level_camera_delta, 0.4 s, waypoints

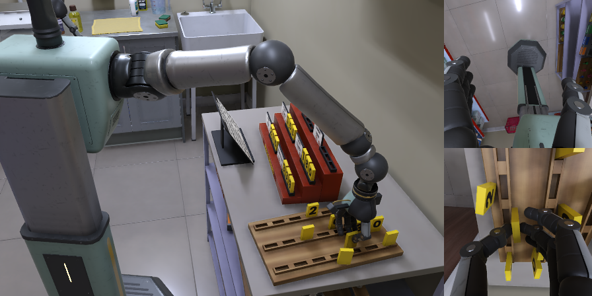R 360 813 742, -1 100 -1, -32 0 95, 6, tips 0 -15 144, 23 18 147, 0 8 146, -23 18 147. L -554 456 1289, 0 100 0, 100 0 -9, 126, tips 0 76 145, 23 -74 147, 0 -74 147, -23 -74 147. Base. Camera 890, 0 57 82, 100 0 0

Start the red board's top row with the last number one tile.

R498427524500486500494t500505498i500501500m500492496r500501500 L499500500500500500500 B500500500
